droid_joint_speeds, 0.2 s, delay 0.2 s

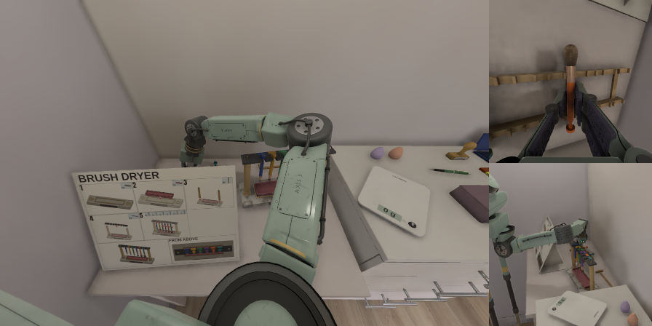R joints 11 104 -102 97 -64 58 -125, 615 394 29, -16 34 -93, -36 85 38, 16. Torso joints 612. Base. Camera 234 23 564, 68 20 -71, 28 -96 0

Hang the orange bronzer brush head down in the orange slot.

[0.00, 0.00, 0.00, 0.00, 0.00, 0.00, 0.00, 0.95, 0.000, 0.000, 0.000, 0.00]
